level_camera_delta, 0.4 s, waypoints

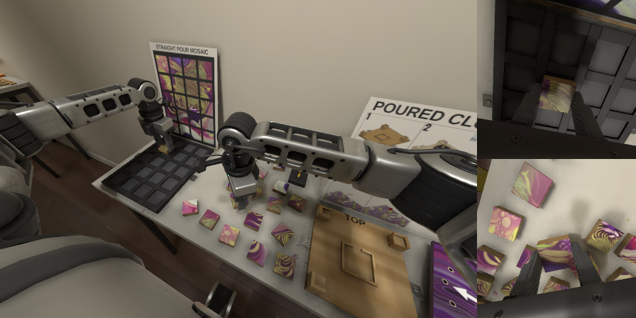R 1 374 238, 1 100 0, -29 1 96, 41. L -279 387 475, 0 100 0, 90 0 -43, 41. Base. Head 25 44. Camera 433, 0 69 72, 100 0 0

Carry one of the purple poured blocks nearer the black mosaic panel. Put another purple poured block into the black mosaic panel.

R488517505500495501490 L500500500500500500490 B500500500 E499500
